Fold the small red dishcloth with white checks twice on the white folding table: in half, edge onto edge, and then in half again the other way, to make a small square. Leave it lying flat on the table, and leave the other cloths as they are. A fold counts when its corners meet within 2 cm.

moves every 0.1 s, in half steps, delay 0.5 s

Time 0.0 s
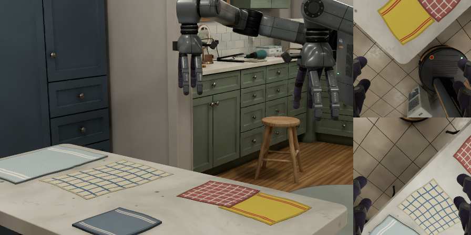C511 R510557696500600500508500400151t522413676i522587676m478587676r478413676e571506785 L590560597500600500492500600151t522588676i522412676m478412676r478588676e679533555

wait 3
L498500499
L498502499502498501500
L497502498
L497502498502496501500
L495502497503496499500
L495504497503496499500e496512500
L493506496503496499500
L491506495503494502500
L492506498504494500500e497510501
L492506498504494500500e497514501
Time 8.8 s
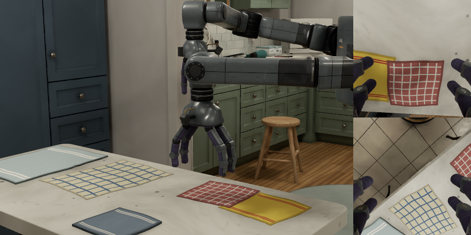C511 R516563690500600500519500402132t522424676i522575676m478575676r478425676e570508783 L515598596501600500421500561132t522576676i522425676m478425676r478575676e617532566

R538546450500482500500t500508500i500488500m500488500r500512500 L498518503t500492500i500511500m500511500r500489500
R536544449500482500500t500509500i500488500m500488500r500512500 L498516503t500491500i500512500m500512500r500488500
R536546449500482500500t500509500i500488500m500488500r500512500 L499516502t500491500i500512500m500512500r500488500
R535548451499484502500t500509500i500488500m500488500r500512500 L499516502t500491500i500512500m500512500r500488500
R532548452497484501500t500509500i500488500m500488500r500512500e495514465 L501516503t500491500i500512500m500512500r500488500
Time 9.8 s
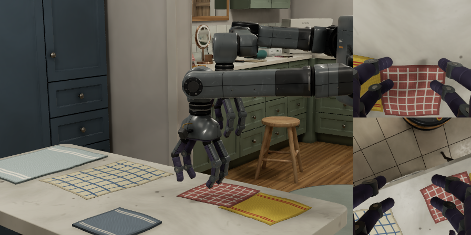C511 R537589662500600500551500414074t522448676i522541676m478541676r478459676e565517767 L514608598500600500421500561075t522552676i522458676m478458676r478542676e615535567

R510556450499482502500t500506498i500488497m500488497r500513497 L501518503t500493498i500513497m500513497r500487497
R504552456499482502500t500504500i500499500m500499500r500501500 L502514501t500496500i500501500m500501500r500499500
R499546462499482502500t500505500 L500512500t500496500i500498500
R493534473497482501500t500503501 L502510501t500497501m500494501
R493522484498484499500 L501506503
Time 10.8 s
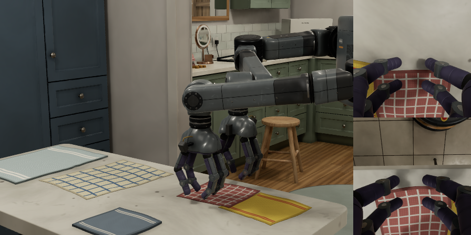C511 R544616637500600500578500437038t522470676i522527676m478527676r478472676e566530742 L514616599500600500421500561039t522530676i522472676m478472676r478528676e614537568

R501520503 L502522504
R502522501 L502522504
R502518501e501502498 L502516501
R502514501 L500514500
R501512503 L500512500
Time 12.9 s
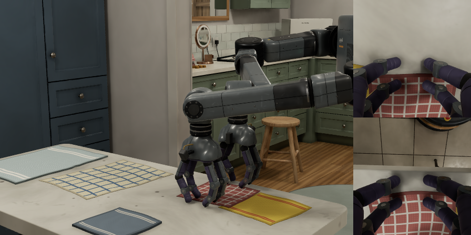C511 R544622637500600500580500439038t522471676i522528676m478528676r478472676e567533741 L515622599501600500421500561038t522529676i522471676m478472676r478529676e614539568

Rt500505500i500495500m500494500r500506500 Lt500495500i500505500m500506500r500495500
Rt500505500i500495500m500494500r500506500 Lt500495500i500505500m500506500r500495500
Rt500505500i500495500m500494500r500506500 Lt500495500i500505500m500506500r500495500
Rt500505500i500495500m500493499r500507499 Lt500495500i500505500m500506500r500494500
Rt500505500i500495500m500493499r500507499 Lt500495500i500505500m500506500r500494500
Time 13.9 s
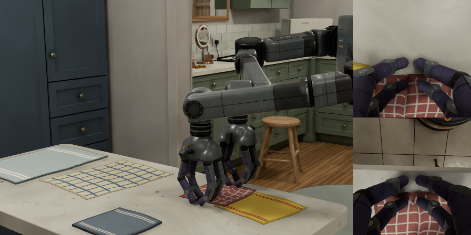C511 R544621637500600500579500439009t522486676i522515676m478516676r478483677e567533741 L515622599500600500421500561009t522513676i522485676m478484676r478519676e614539568

R502502501i500493499m500494499r500506499 L501502498i500507499m500506499r500494499
R500500500i500493499m500494499r500507499 L500498500i500507499m500506499r500493499
R500494500t500507497i500491496m500493497r500507497 L500494500t500494497i500507497m500506497r500493497
R500486500t500509496i500488495m500490496r500510496 L500486500t500491496i500511495m500510496r500490496
R502480501 L500478500r500490495
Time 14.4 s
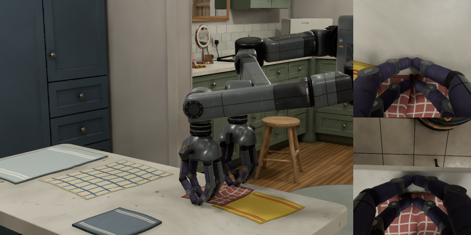C511 R544621637500600500579500439000t522493677i522509677m478509676r478490677e567533741 L515622599500600501421500561000t522507677i522490677m478491676r478512677e614539568

R502474501 L503472499r500490496
R500472500 L503472499
R501482498 L501484498
L500496500
Rt500500499i500497498m500499499r500502499
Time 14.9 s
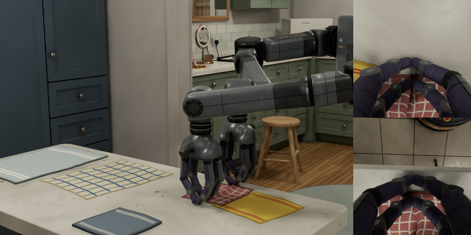C511 R544620637500600500580500439000t522494678i522508678m478507677r478492677e566532741 L515620599500600500421500561000t522505677i522491678m478492677r478510677e614538568

Rt500500498i500498498
Rt500500498m500499499
hold
Rt500503498i500495497m500495497r500505497
Rt500504498i500494497m500494497r500506497
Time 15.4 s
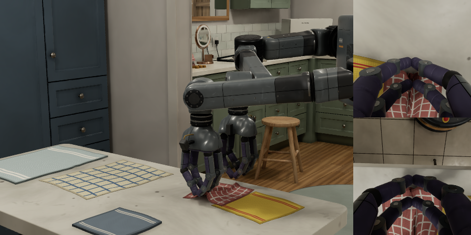C511 R544615637500600500580500439000t522494678i522508678m478507677r478492677e566530742 L515615599500600500421500561000t522505677i522491678m478493677r478511677e615537567

Rt500505498i500493497m500493497r500507497
Rr500506497
Rt500504498m500494497
Ri500494497
Rt500503499i500495498m500495498r500505498
R497500501t500497500i500501499m500501499r500499499
R496502500t500489500i500510500m500510500r500490500
R495506497t500485500i500514500m500515500r500486500
R496508495t500488500m500513500
R495510497
R497512498t500499500m500502500
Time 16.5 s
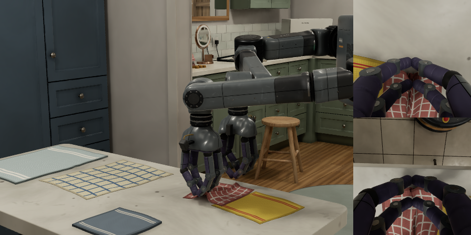C511 R544615637500600500580500439000t522493676i522508676m478508676r478492676e566530742 L515615599500600500421500561000t522505677i522491678m478493677r478511677e615537568

R498514499
R500516500t500501500
R500514500t500501500i500499500m500499500r500501500e500500496
R500512500
R500512500
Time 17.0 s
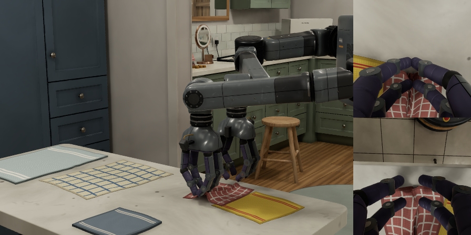C511 R543617636500600500580500439025t522478676i522521676m478521676r478479676e567532740 L515615599500600500421500561000t522505677i522491678m478493677r478511677e615537567

R502510501
hold
hold
hold
hold
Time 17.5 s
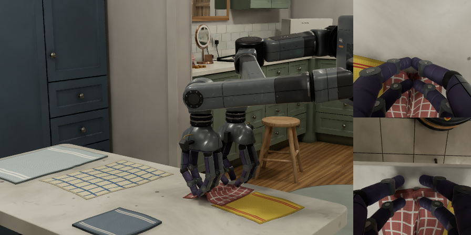C511 R542621636500600500580500439024t522478676i522522676m478521676r478479676e567533739 L515615599500600500421500561000t522505677i522491678m478493677r478511677e615537567

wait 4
Rr500499500
hold
Rt500505500i500495500m500495500r500505500
Rr500505500
Rt500505500i500494500
Rt500505500i500494500m500495500r500505500
Rt500505500i500494500m500495500r500505500
Rt500505500i500494500m500495500r500505500
Rt500505500i500494500m500495500r500505500
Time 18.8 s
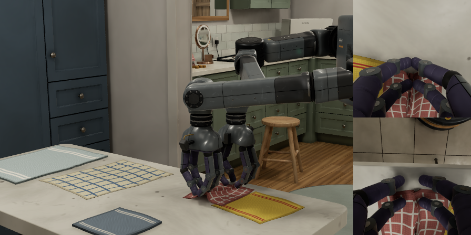C511 R543622636500600500580500439022t522479676i522521676m478520676r478479676e567533740 L515615599500600500421500561000t522505677i522491678m478493677r478511677e615537567

Rt500505500i500494500m500494500r500505500
Rt500505500i500494500m500494500r500506500
Rt500505500i500494500m500494500r500506500
Rt500506500i500494499m500494500r500506500
Rt500507499m500493499r500507499
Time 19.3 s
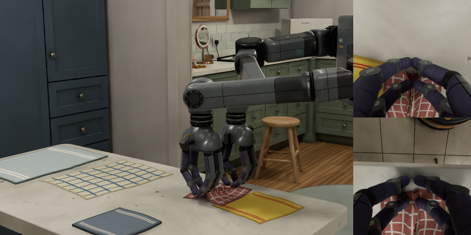C511 R543622636500600500580500439005t522488676i522512676m478514676r478486676e567533740 L515615599500600500421500561000t522505677i522491678m478493677r478511677e615537567

Ri500494498m500497499r500508499
R499502502t500507496i500489495m500491496r500509496
R501496503t500508496i500487495m500488495r500511495
R503488502t500508496
R503478502i500487495
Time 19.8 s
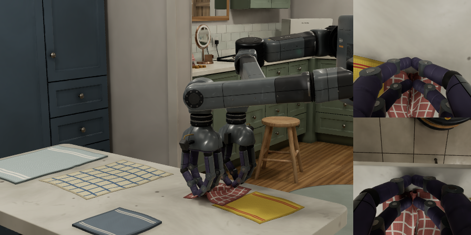C511 R543621636500600500580500439000t522492677i522507678m478510677r478490677e567533740 L515615599500600500421500561000t522505677i522491678m478493677r478511677e615537567

R505472503
R507472504
R503482502
hold
hold
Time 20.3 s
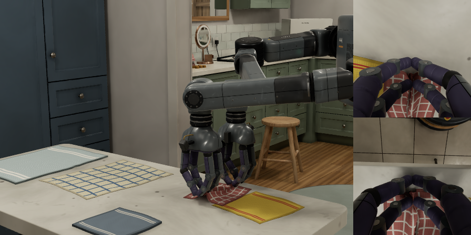C511 R543620636500600500580500439000t522493677i522508678m478510678r478491677e567532740 L515615599500600500421500561000t522505677i522491678m478493677r478511677e615537567

hold
hold
hold
hold
hold
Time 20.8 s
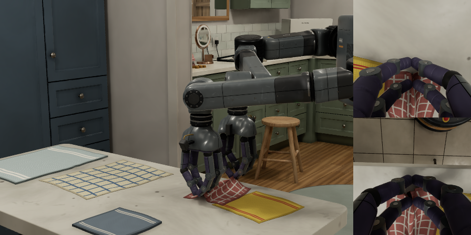C511 R544615637500600500580500439000t522493677i522508678m478510678r478491677e566530741 L515615599500600500421500561000t522505677i522491678m478493677r478511677e615537567

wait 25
R502506501i500488495r500510496 L500504500
R502510501t500495500i500502499m500501499r500497499 L500510500t500501498i500502497m500501497r500498497
R500510500t500467502i500531501m500529501r500469501 L500512500t500519500i500485499m500483499r500515499
R498506499t500453500i500550499m500542500r500455500 Lt500533500i500472499m500470499r500527499
R500498500t500452498i500544500m500548499r500451499 L502496501t500527500i500471500m500470500r500528500
R500488500500498500500t500471496i500533496m500533497r500467497 L502488501t500518499
R500482500500486500500i500516497 L503482499
R496480500500472500500t500496499i500509498e500484504 L508478498
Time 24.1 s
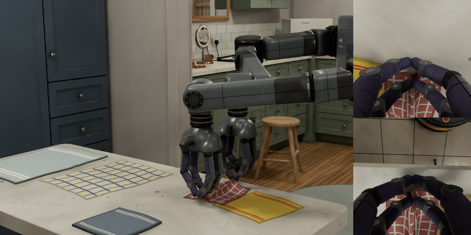C511 R544616637500600500580500439000t522492677i522508678m478510678r478491677e566531741 L515616599500600500421500561000t522506677i522491677m478492677r478511677e615537568

R489478498500466500500e499484497 L520476493
R481476496500464500500e501488491 L532474488
R476478493500464500500 L538478485
R470482492500466500500 L540484486
R470490492500466500500 L543492485
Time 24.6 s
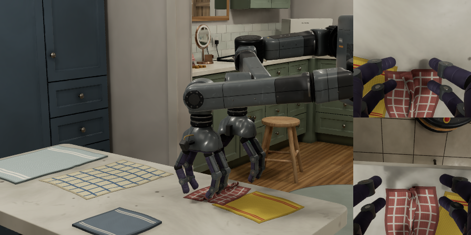C511 R544615637500600500582500443103t522438676i522560677m478561676r478438676e566531741 L515615599500600500421500561058t522539676i522461676m478462676r478539676e615537567

R467492493499466502500 L541494484
R467496493499466502500 L542498483
R466496492500464500500 L544500484
R466500492500464500500 L543500485
R466502492499466502500 L541502484
